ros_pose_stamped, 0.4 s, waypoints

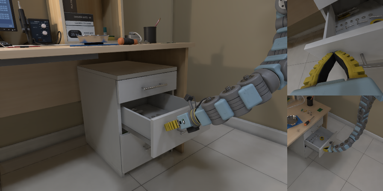R 153 440 95, 62 58 -53, 61 -78 -15, 0. Base. Camera -535 631 446, 95 -13 -28, -14 -99 -2
pose: {position: {x: 0.1527, y: 0.4403, z: 0.0951}, orientation: {x: -0.838, y: -0.251, z: -0.433, w: 0.217}}
gripper: {position: 0.0000}
base: {forward: 0.0000, left: 0.0000, turn_left: 0.000}

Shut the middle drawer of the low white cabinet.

pose: {position: {x: 0.2436, y: 0.4923, z: 0.0962}, orientation: {x: -0.837, y: -0.251, z: -0.435, w: 0.217}}
